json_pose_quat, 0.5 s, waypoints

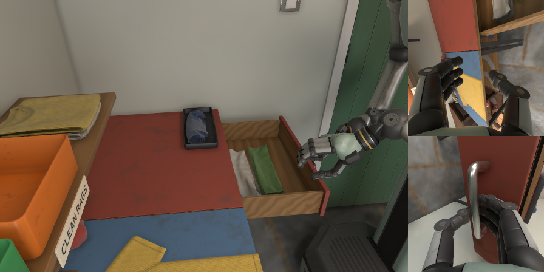R 290 -214 712, 79 -1 -62, 62 0 79, 0, tips 0 -10 144, 23 7 145, 0 8 145, -23 7 145. L 472 156 972, 72 -21 -67, -64 20 -74, 49, tips 0 34 145, 23 -33 147, 0 -33 147, -23 -33 147. Base. Camera 813 790 1511, -6 -84 -54, -100 9 -3
{"right": {"position": [0.290, -0.214, 0.712], "rotation": [0.313, 0.637, 0.635, 0.306], "gripper": 0.000, "thumb": [0.000, -0.010, 0.144], "index": [0.023, 0.007, 0.145], "middle": [0.000, 0.008, 0.145], "ring": [-0.023, 0.007, 0.145]}, "left": {"position": [0.472, 0.156, 0.972], "rotation": [0.248, -0.541, 0.735, -0.323], "gripper": 0.049, "thumb": [0.000, 0.034, 0.145], "index": [0.023, -0.033, 0.147], "middle": [0.000, -0.033, 0.147], "ring": [-0.023, -0.033, 0.147]}, "base": [0.000, 0.000, 0.000]}

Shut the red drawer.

{"right": {"position": [0.332, -0.214, 0.715], "rotation": [0.314, 0.637, 0.634, 0.307], "thumb": [0.000, 0.007, 0.135], "index": [0.023, -0.001, 0.142], "middle": [0.000, 0.001, 0.142], "ring": [-0.023, 0.000, 0.142]}, "left": {"gripper": 0.050, "index": [0.023, -0.032, 0.147], "ring": [-0.023, -0.032, 0.147]}}
